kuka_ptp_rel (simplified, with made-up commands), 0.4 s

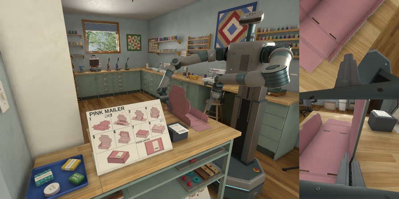R joints 77 44 -133 69 -164 -54 44, 616 -230 49, 6 90 -42, 100 -7 -1, 2. L joints 77 29 -104 125 -117 64 58, 440 8 103, 4 -30 -95, -68 -70 19, 0. Torso joints 817. Base. Camera 1344 823 544, -41 -86 -30, -90 44 -1

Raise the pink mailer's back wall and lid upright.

R: GRIP(0.3)
L: PTP_REL {A1 -7.21, A2 5.68, A3 2.92, A4 -2.92, A5 -0.02, A6 -5.45, A7 13.85}
